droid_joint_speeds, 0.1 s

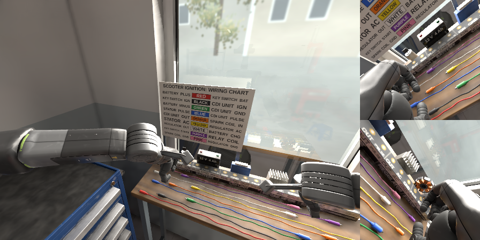R joints 136 71 -134 135 -125 96 -105, 373 -395 141, -14 -40 -91, 92 -40 4, 9, tips 17 30 106, 18 65 107, 6 43 74, -10 40 66, -22 39 60. L joints 109 29 -97 110 -110 67 -116, 475 17 169, 0 0 -100, -91 40 0, 9, tips 17 -30 106, 18 -64 108, 6 -43 75, -10 -40 66, -21 -39 60. Torso joints 276. Base. Camera 113 -4 549, 90 -3 -43, -3 -100 0

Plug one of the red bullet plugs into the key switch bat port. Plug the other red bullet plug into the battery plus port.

[-0.09, 0.04, -0.04, 0.12, -0.11, 0.03, 0.12, 0.90, 0.000, 0.000, 0.000, 0.000, 0.000, 0.000, 0.000, 0.000, 0.000, 0.000, 0.000, 0.000, 0.000, 0.000, 0.000, -0.06, 0.09, -0.12, 0.03, -0.19, -0.03, -0.07, 0.90, 0.000, 0.000, 0.000, 0.000, 0.000, 0.000, 0.000, 0.000, 0.000, 0.000, 0.000, 0.000, 0.000, 0.000, 0.000, 0.000, 0.000, 0.000, 0.00]
